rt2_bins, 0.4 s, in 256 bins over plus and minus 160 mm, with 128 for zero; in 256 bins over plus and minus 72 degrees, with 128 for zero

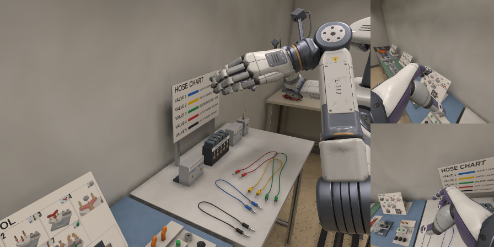R 483 14 495, 7 80 -60, 99 -12 -3, 53, tips 15 0 124, 16 93 125, 6 44 74, -10 40 66, -21 39 60. L 341 434 615, 73 -16 -67, -41 -88 -24, 96, tips 15 12 123, 21 -106 124, 4 -106 125, -13 -107 122, -28 -104 102. Base. Camera 72 1041 773, 52 -77 -37, -83 -56 -1

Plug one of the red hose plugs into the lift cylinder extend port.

0 104 151 83 163 176 143 183 129 140 114 129 114 116 128 128 128 128 128 128 128 128 128 128 128 128 128 128 128 0 128 128 128 128 128 128 128 128 128 128 128 128 128 128 128 128 128 128
